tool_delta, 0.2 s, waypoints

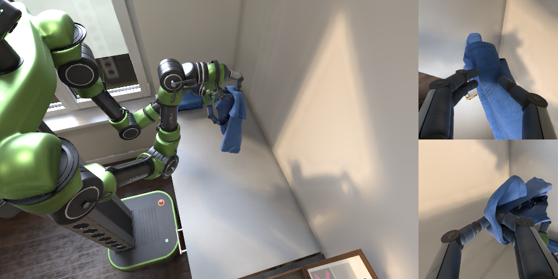R 97 553 567, 69 70 18, -69 71 -14, 0, tips 0 -5 141, 12 6 144, -12 7 144. L 73 823 663, 49 58 -64, 81 -58 9, 34, tips 0 26 145, 12 -25 146, -12 -25 147. Base. Camera 1925, 0 83 56, 100 -1 0

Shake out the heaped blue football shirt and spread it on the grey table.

R500500500t500513493i500490496m500488495 L502499488500500500508t500505500i500495500m500496500 B500500500
